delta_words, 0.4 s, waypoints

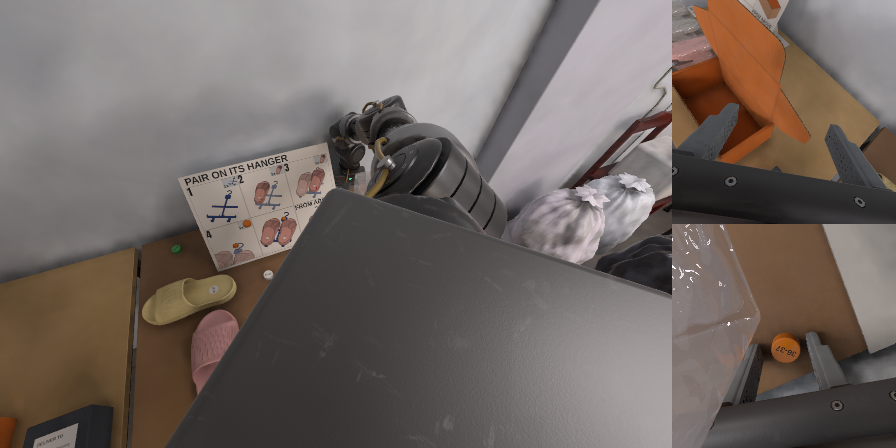R 45 764 710, 0 100 0, -100 0 -9, 46. L -629 422 -30, -72 58 38, 46 0 89, 91. Base. Head -66 53. Camera 1578, 0 80 60, 100 0 0

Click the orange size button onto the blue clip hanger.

R right 0 tipaway 0 close 32 L right 0 B500500500
